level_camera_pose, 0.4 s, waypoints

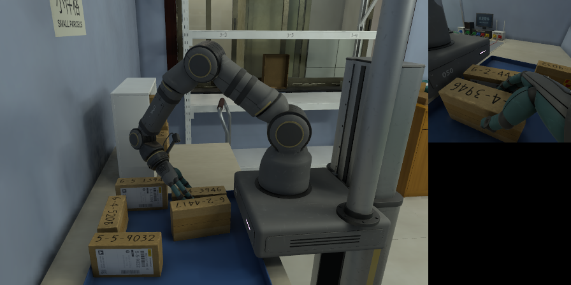R -68 440 777, 64 76 7, 11 0 -99, 53, tips 13 6 105, 18 72 106, 4 72 105. Base. Camera 527, 0 34 94, 100 -1 0
R483610444564576507511500401053t500500500i500500500m500500500 B500500500

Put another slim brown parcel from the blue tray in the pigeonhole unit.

R483616444564577507510500401051t500502499i500499499m500497500
